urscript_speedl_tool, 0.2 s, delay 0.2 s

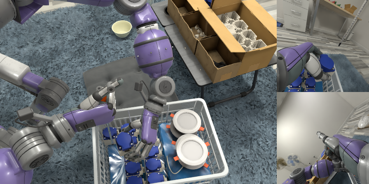R -89 474 374, 27 -2 96, 96 -1 -27, 0, tips 71 93 79, 22 36 64, 5 35 57, -12 35 59. L -74 775 339, -75 62 -25, -32 -1 95, 64, tips 16 -5 124, 21 -80 125, 4 -88 126, -13 -83 122. Camera 1166, -4 82 58, 100 4 0

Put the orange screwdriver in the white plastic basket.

speedl(in_tool([0.000, 0.000, -0.001, 0.00, 0.00, 0.00]), a=5) # right
rq_move(255) # right
set_thumb([0.000, 0.000, 0.000]) # right
set_index([0.000, 0.000, 0.000]) # right
set_middle([0.000, 0.000, 0.000]) # right
set_ring([0.000, 0.000, 0.000]) # right
speedl(in_tool([-0.058, 0.089, -0.092, 0.84, 0.02, -0.62]), a=5) # left
rq_move(126) # left
set_thumb([0.000, 0.000, 0.000]) # left
set_index([0.000, 0.000, 0.000]) # left
set_middle([0.000, 0.000, 0.000]) # left
set_ring([0.000, 0.000, 0.000]) # left
